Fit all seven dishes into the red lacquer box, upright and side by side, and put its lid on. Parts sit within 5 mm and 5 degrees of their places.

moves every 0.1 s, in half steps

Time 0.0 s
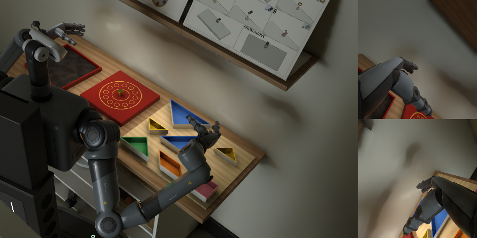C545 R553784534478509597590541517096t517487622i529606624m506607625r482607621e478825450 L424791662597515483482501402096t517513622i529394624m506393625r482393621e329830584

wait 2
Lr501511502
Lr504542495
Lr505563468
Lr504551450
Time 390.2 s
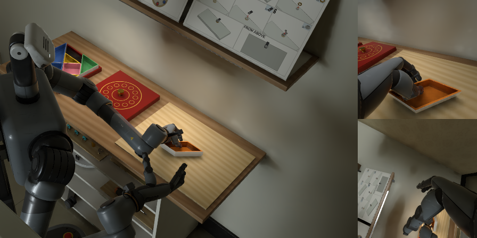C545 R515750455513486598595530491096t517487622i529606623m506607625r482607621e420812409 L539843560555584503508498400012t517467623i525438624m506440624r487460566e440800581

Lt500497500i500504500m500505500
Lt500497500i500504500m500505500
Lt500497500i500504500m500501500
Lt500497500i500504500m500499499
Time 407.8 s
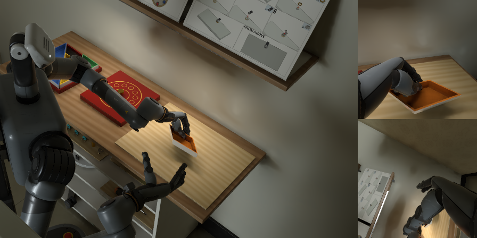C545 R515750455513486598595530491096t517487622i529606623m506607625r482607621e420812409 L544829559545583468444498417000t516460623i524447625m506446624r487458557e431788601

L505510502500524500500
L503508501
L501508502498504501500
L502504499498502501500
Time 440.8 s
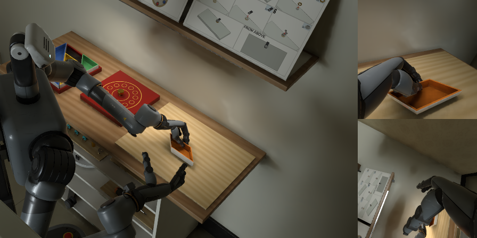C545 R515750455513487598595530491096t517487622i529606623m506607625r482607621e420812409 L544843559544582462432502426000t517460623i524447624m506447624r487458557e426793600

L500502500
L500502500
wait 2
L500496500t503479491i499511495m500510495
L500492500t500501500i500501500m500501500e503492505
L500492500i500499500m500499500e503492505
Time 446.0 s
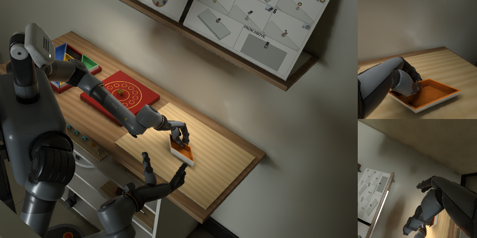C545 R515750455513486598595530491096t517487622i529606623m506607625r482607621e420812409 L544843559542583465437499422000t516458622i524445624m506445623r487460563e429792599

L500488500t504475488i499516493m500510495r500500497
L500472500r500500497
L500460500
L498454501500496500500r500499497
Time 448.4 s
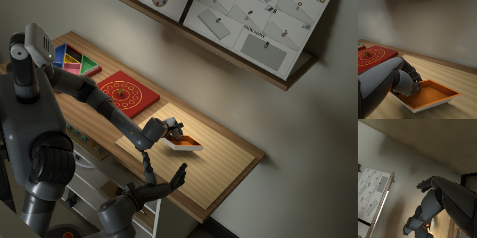C545 R515750455513487598595530491096t517487622i529606623m506607625r482607621e420812409 L539835560557582505510499400000t516459623i524446624m506445623r486457556e440799583

L499534498502494495500
L498534501502496495500
L497530499501498497500
L499522498e501502497
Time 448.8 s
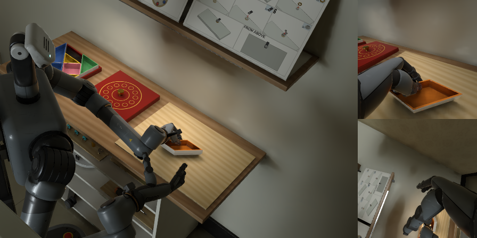C545 R515750455513487598595530491096t517487622i529606623m506607625r482607621e420812409 L539842560559581507513500401000t516459623i524446624m506445623r486457556e439801580

L500514500e502498499
L501506502e500498500
L498504501
Lt509464478
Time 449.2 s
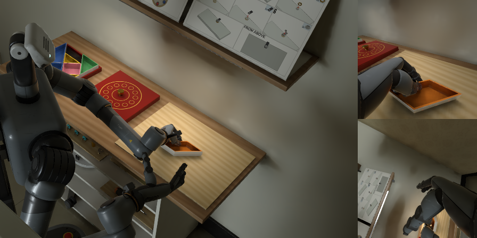C545 R515750455513486598595530491096t517487622i529606623m506607625r482607621e420812409 L539843560558581507512500401000t516459623i524446625m506445623r486457556e439801580

hold
hold
L499498498501498497500t504481492i499511496m500508496
L499492498t499500500i500501500m500501500
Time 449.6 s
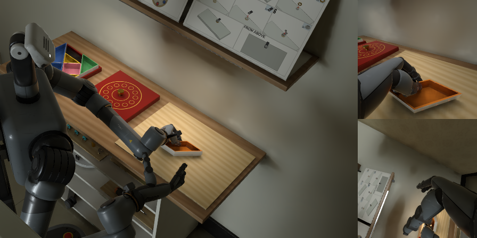C545 R515750455513486598595530491096t517487622i529606623m506607625r482607621e420812409 L539843560558581508513500401000t516459623i524445625m506444623r486457556e439801580

L500492500t500501500i500499500m500499500
Lt500501500i500499500m500499500
Lt500500499i500498499m500498499
L500498500t500501500i500497500m500497500
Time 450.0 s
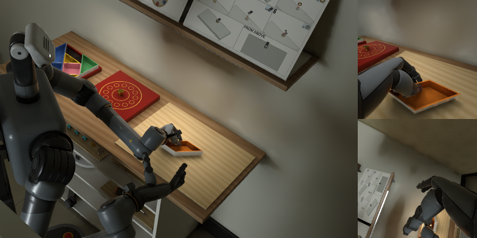C545 R515750455513486598595530491096t517487622i529606623m506607625r482607621e420812409 L539842560559580508513500401003t516462623i524443625m506442623r486457556e439801580

Lt501509500i501492500m500491501r500501504
L500498500i501492500r500501505
L500486500m500495501r500500506
L500470500499502503500i500498500m500500501r500501506
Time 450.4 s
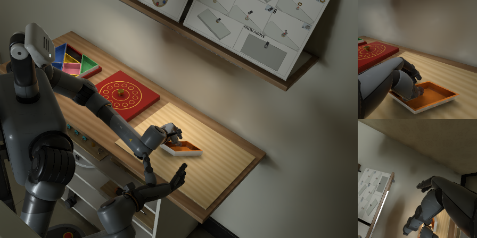C545 R515750455513486598595530491096t517487622i529606623m506607625r482607621e420812409 L539840560559580508513500401019t517470623i525435625m506434624r487458562e439801581

L500464500497504504500m500501500r500501505
L501468502497506504500r500501504
L501476502498506505500
L501486502498504505500
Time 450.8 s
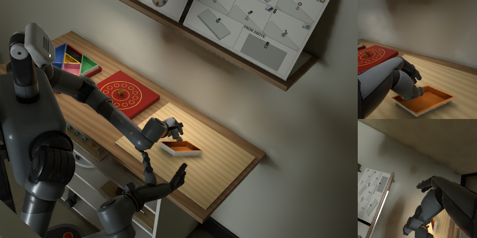C545 R515750455513486598595530491096t517487622i529606623m506607625r482607621e420812409 L539834560556583504509499400019t517471623i525435625m506435624r487459567e440799583

L501496502497504504500
L502502499
Le504494505
L500502500
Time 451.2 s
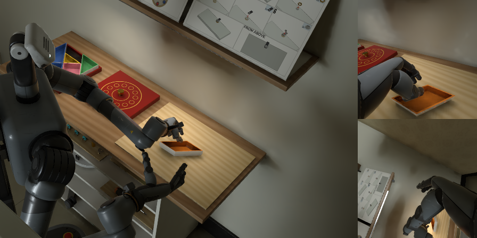C545 R515750455513486598595530491096t517487622i529606623m506607625r482607621e420812409 L539834560555583502508498400019t517471623i525435625m506435624r487459567e440798583

hold
hold
L498504501
L498510501
L498520501501498502500
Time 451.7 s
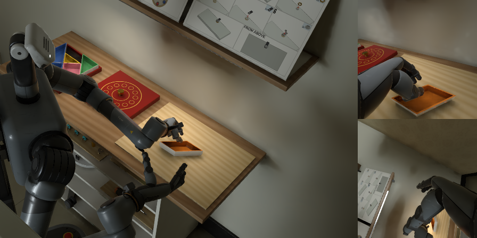C545 R515750455513486598595530491096t517487622i529606623m506607625r482607621e420812409 L539835561555583502508498400019t517471623i525435625m506435624r487459567e440798584

L497528499
L497532499500496500500
L498530501
L498524501502498499500
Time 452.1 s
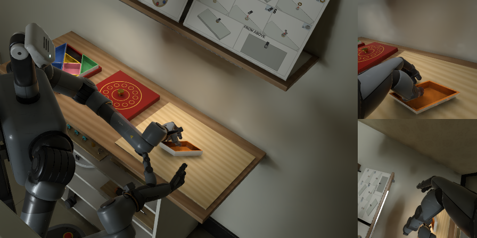C545 R515750455513486598595530491096t517487622i529606623m506607625r482607621e420812409 L538842561555584504510498401019t517471623i525435625m506435624r487459567e439800582

L498514501
hold
L500504500
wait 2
Lt500499500i500503500m500502500
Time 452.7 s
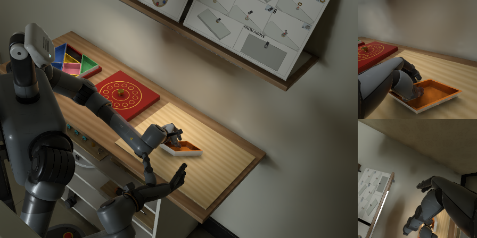C545 R515750455513486598595530491096t517487622i529606623m506607625r482607621e420812409 L538843561555583505510499401019t517471623i525435625m506436624r487460566e439801581

Lt500496500i500505500m500504500
Li500505500m500504500
Li500505500m500505500
Lt500497500i500505500m500505500
